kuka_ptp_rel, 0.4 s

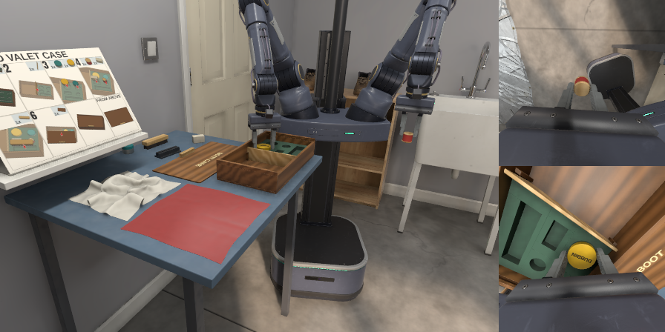R joints 14 26 1 123 -40 32 3, 360 -279 53, 0 0 -100, 33 -94 0, 55. L joints -4 18 -2 121 -28 46 -2, 373 216 132, 0 0 -100, -43 -90 0, 30. Torso joints 538. Base. Camera 1495 -207 451, -92 -10 -39, -11 99 1

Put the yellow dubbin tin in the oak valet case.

R: PTP_REL {A1 0.02, A2 -0.60, A3 0.28, A4 0.09, A5 0.40, A6 0.52, A7 -0.31}
R: GRIP(67.6)
L: GRIP(0.0)
